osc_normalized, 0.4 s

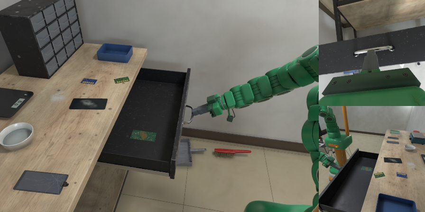R 582 371 69, 0 84 -54, -100 -1 -1, 0. Camera -275 389 804, 76 13 -64, 18 -98 1

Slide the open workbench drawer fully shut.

[0.000, 0.555, 0.000, 0.000, 0.000, 0.000, 1.00]
